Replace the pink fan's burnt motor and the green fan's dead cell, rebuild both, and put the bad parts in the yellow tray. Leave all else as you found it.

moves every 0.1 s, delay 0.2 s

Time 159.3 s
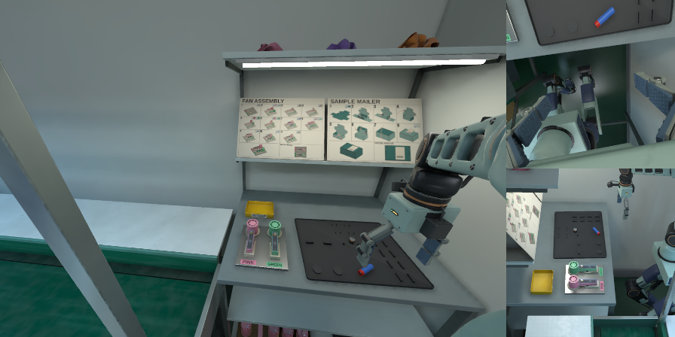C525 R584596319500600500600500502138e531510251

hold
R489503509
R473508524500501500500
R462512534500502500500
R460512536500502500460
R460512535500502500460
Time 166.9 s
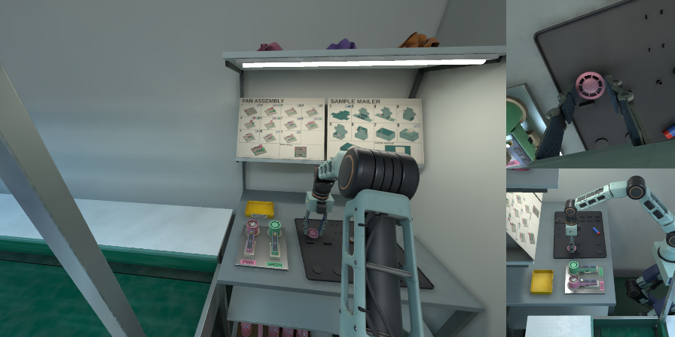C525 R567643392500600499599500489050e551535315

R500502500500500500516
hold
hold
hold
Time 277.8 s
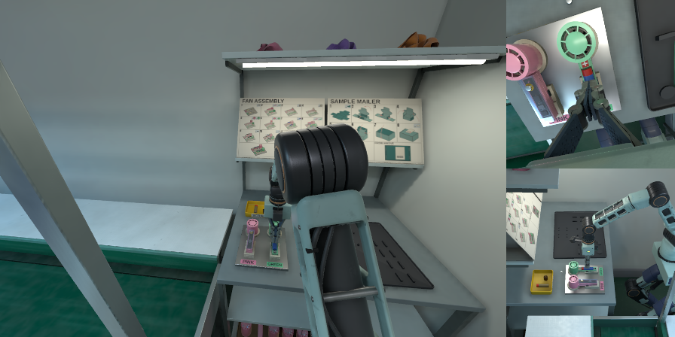C525 R522636375500600500599500489000e518522299

R500516500
R500517500
hold
hold
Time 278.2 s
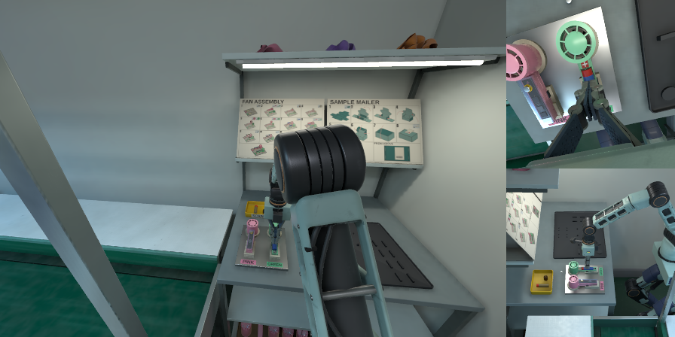C524 R522637376500600501599500489000e518523301

hold
R500494500
R504472499
R519459496
R536465492500500500538
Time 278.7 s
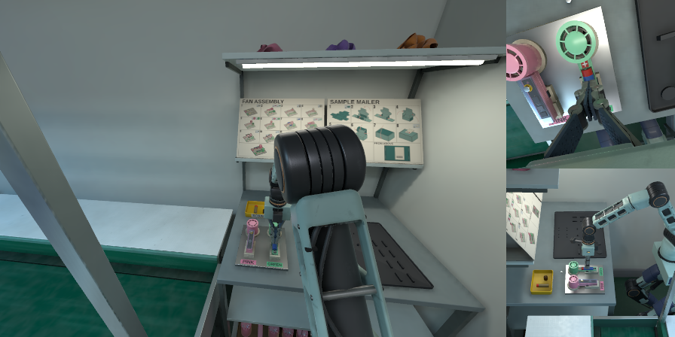C525 R522636375500600500599500489000e518522299

R547483491
R553495490
R555500489
R554502488
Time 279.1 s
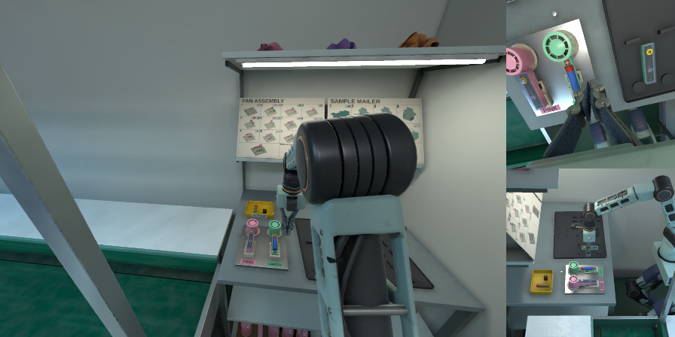C525 R535622372500600500599500489007e524518292

R551509489
R545519491
R529531494e505507516
R512536497e500509518
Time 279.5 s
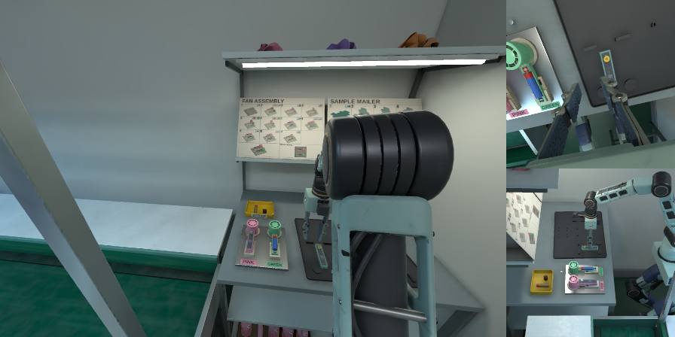C525 R559624368499600500599501489038e531518293

R503531500
R500520500
R499509500
hold
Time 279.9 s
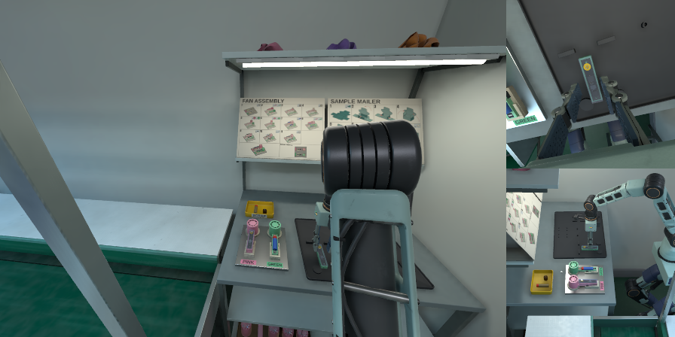C525 R567637366500600499599500489038e533521299

hold
hold
hold
R501507499
R502513499
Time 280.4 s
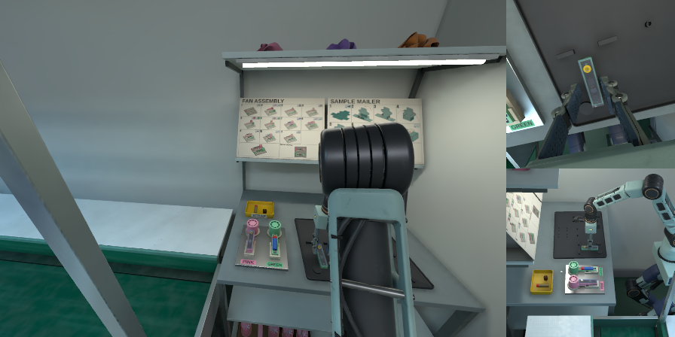C525 R566640366500600500599500489038e533522300

R502514499
R501511499
R500506500
hold
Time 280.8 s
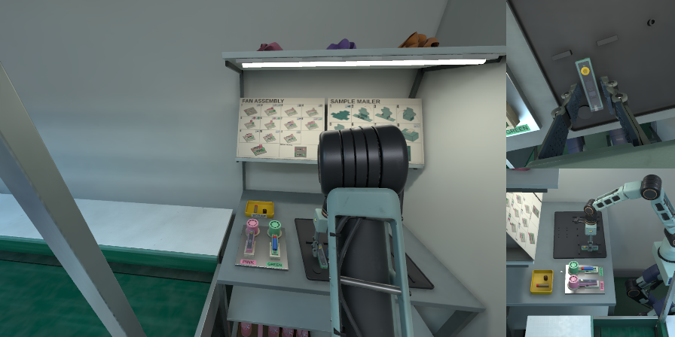C525 R567644365500600500599500489038e533523302

hold
R500500500500500500474
hold
hold
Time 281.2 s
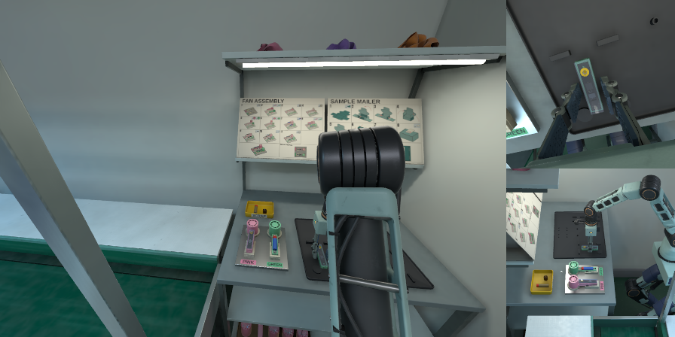C525 R567645365500600500599500489038e533523303

hold
hold
hold
hold
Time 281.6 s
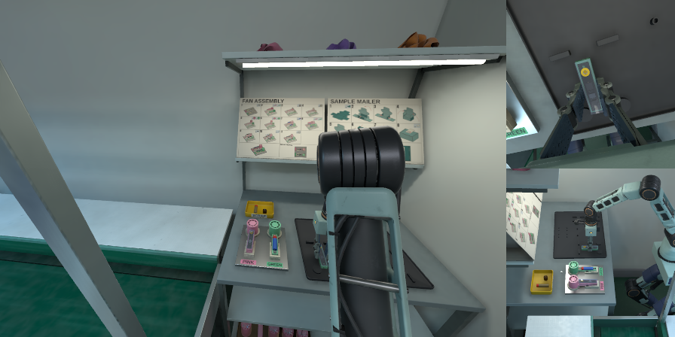C525 R567645365500600500599500489023e533523303

hold
R500479500
R498458501
R490452502
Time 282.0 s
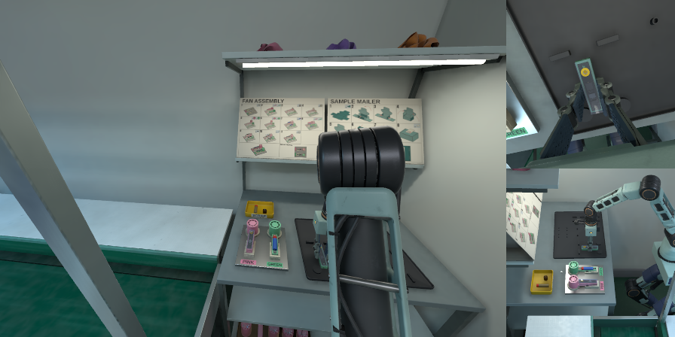C525 R567645365500600499599500489023e533523303

R480460504
R467474507
R456489509
R451498510
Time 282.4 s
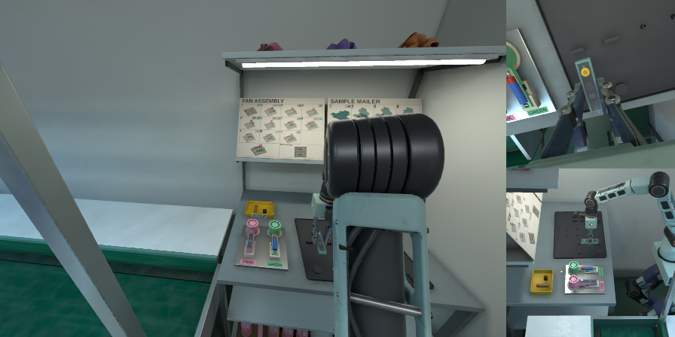C525 R561626367500600500599500488023e531518294

R451500509
R451501509
R453501510
R459503509
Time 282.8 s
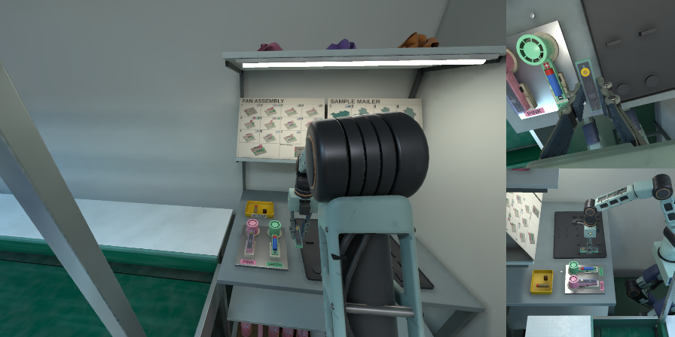C525 R540624371501600500599499489023e526518292

R467506506
R480508504
R490508502
R496505501
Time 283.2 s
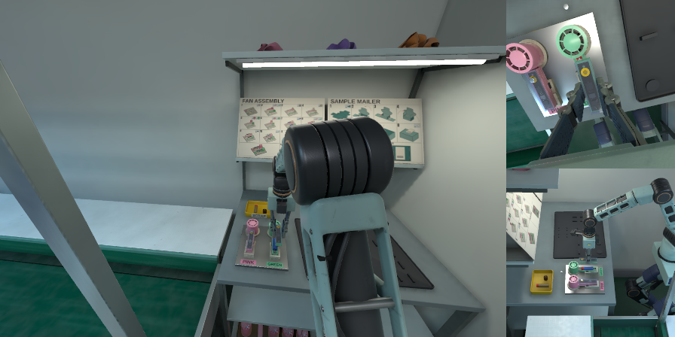C525 R524626374501600500599499489023e520519294

hold
hold
R501500500
hold
hold
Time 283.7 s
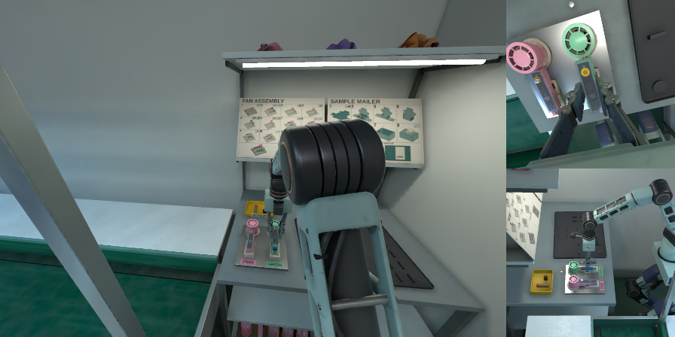C525 R522628375500600500599500489023e519520296

hold
R500502499
R501505499500499500500
R501510499
R500514500
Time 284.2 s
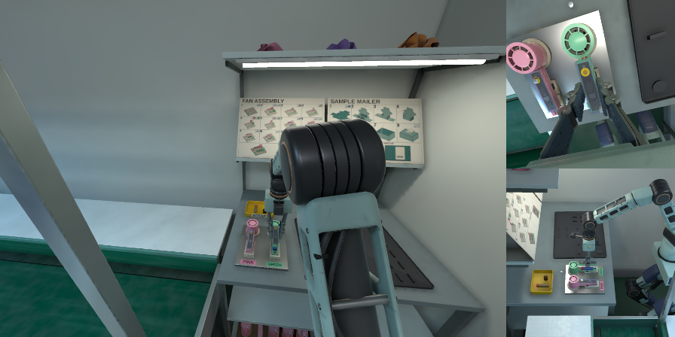C525 R522628375500600500599500489023e519520296

R500516501
R501514501
R501510501
R500505501
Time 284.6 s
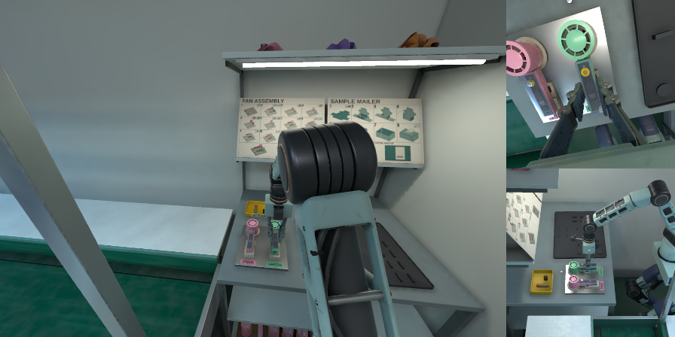C525 R522634375500600500599500489023e519521298

R500503500
R501503500
R501502500
hold
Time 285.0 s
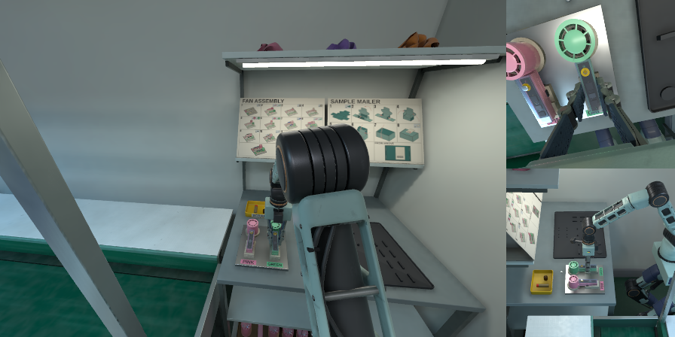C525 R522637375500600500599500489023e519522299

hold
R501506500
R501510500
R501514500e495504505
R501517500
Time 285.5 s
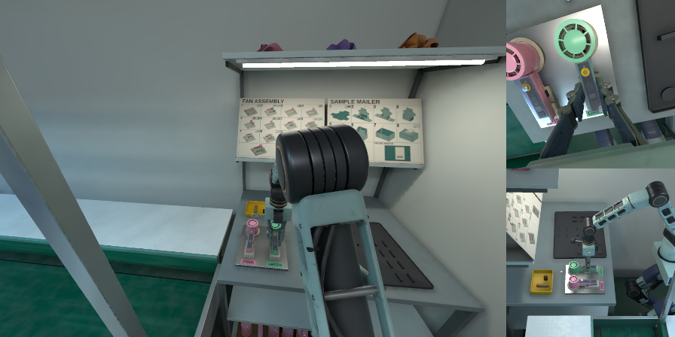C525 R522637375500600500599500490023e519522300

hold
hold
hold
R501520500
R501521500
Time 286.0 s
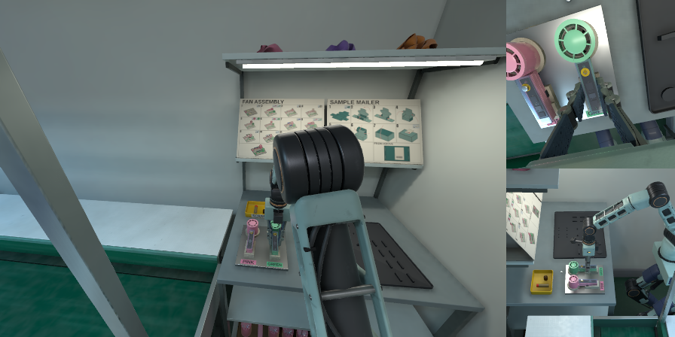C524 R522637376500600501599500490023e518523301

R501521500
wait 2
R501513500
R501506500
R501502500
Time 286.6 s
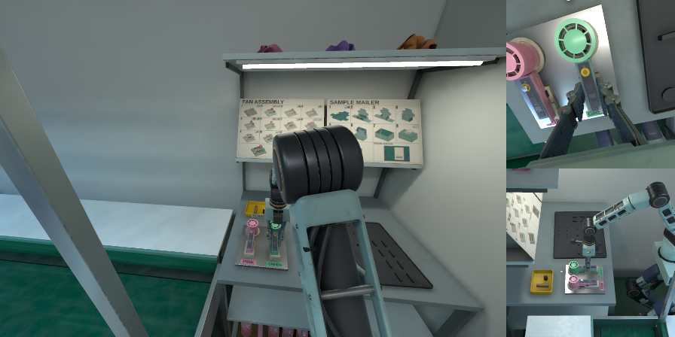C524 R522637376500600501599500490023e518523301

R501499500
R501498500
hold
hold
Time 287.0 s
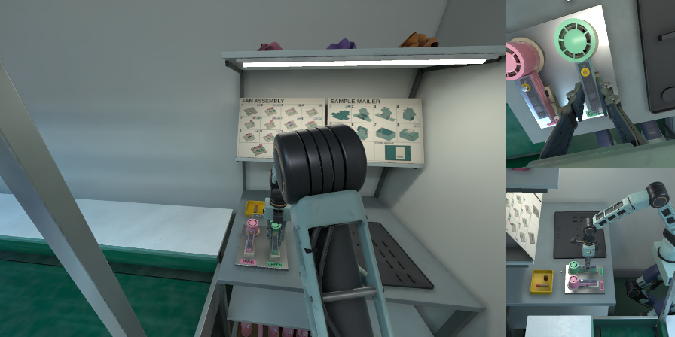C525 R522637375500600500599500490023e518522299

R501498500500500500511
hold
hold
hold
hold
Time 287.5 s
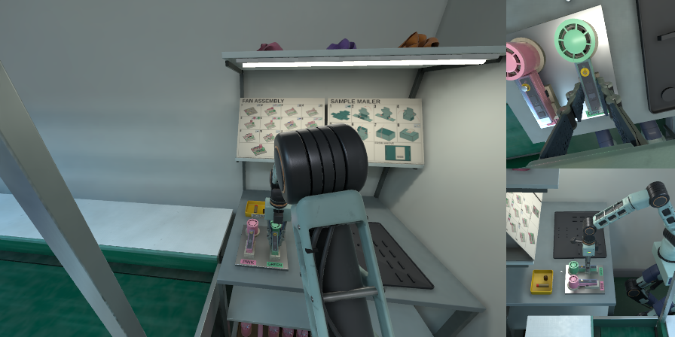C525 R522637375500600501599500490029e518522299

hold
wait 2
R500493500
R500486500
R500487500
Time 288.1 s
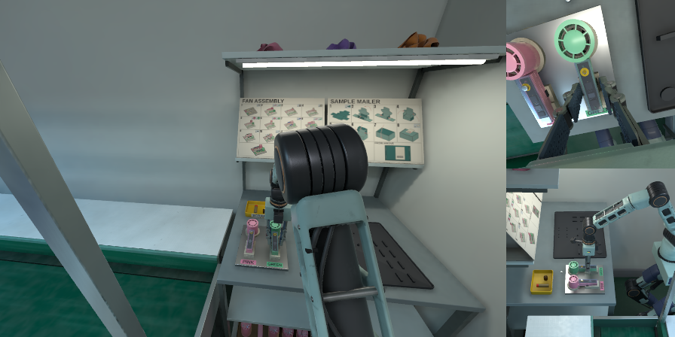C525 R522637375500600500599500490034e518522299

R500492500
hold
hold
R500500501499500500479
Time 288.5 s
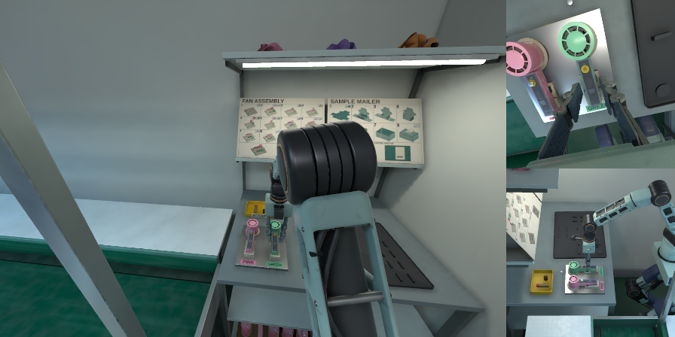C525 R522632375500600500599500490034e519521297

hold
R500501500500500500500
hold
hold
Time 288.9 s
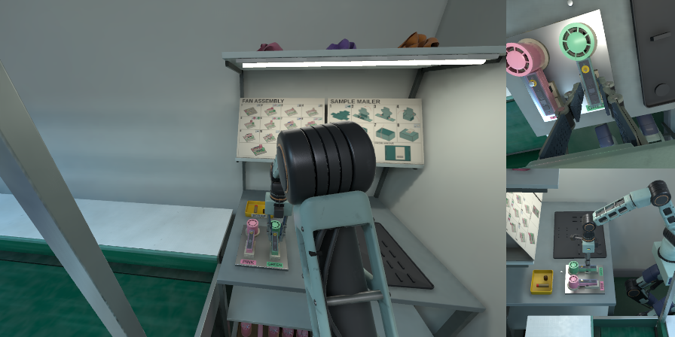C525 R523631375500600500599500490024e519521297

R500505500
R500509500
R500511500
R500512500
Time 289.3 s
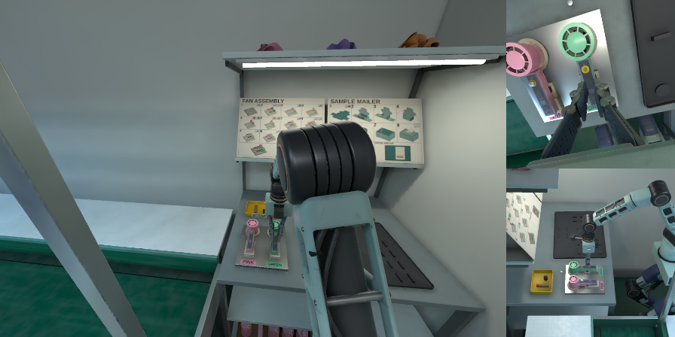C525 R523632375500600500599500490013e518521298

R500516500
R500519500
hold
hold
